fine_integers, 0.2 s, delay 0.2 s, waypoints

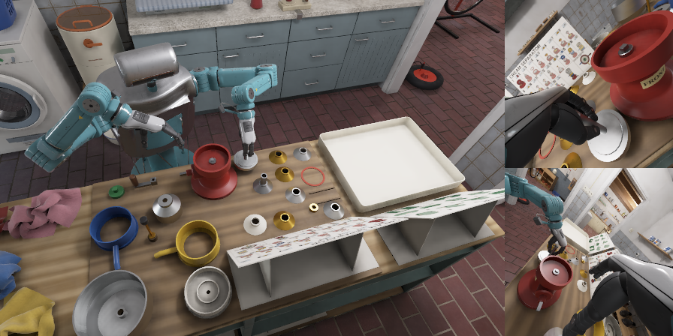R 558 -121 1095, 11 13 -99, 64 75 17, 96, tips 15 -12 123, 21 106 124, 4 106 125. L 595 178 899, 0 0 -100, -94 34 0, 7, tips 16 -36 124, 24 -58 125, 6 -58 126. Base. Camera 1196 -290 1767, -47 40 -79, 60 80 4
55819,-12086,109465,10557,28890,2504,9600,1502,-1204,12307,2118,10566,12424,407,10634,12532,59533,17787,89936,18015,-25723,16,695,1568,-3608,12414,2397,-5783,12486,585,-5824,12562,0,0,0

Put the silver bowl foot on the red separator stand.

55786,-12103,109480,10554,28887,2509,9600,1500,-1198,12309,2123,10560,12426,403,10630,12534,59786,17528,95236,17990,-25700,-22,0,1665,-5496,11716,2186,-4996,12202,589,-4818,12056,-3,-1,0
